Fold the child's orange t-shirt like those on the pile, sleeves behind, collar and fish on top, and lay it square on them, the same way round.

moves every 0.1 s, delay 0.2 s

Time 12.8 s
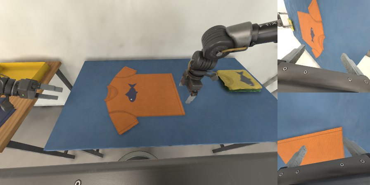C553 R565615336500600500505500400110e615517314 L407601323573564525432572515110e343559241 E497553

L568507507508523501500e521511558
L565504503508523503500e524501559
L563503500509524506500e527493558
L556503497509524508500e530486557
L549503495510523509500e531479553
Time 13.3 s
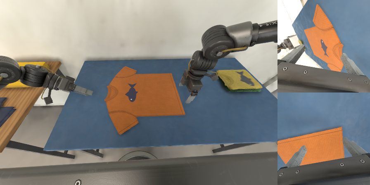C553 R565615336500600500505500400110e615517314 L441606327578563503445567549110e352568270 E497553

L541503494510523511500e533472548
L533504493510522512500e534468544
L526504494510521514500e536463540
L518505495510519514500e534460532
L511504497510518515500e533458528
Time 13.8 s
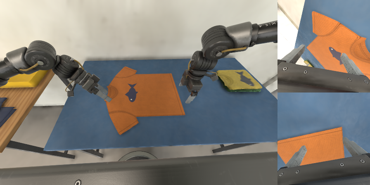C553 R565616336500600500505500400110e615517314 L463608325563577486460547579110e368557296 E497553

L504504499510516515500e532459521
L500503501510515515500e534460518
L495503502509514515500e532460513
L492500505509512515500e531461510
L489500506508510514500e527465506
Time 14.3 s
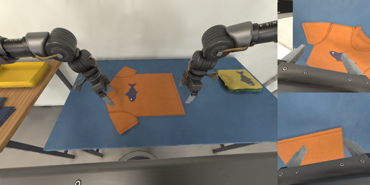C553 R565615336500600500505500400110e615517314 L467610324536592486477524594110e385537309 E497553

L488498507508509513500e525466503
L487497507507508512500e523471501
L487496507506506511500e521475500
L488496506505505510500e516478499
L490496506504504508500e514482499
